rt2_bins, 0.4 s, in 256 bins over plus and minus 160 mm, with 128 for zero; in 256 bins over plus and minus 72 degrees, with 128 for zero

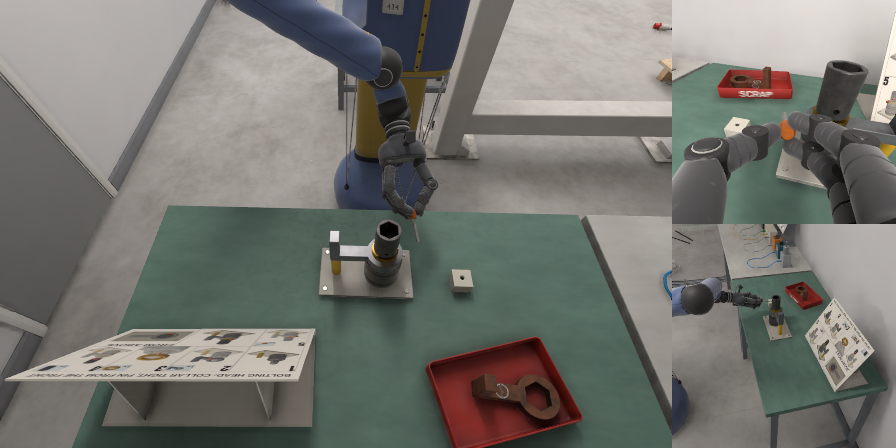R 855 -10 1003, 91 19 -37, 21 -98 0, 3, tips 0 -14 176, 15 13 178, -15 10 178. Base. Camera 1331 -135 1634, -56 -6 -83, -7 100 -2

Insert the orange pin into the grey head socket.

0 108 86 127 134 98 111 255 128 128 128 128 128 128 128 128 128 128 128 128
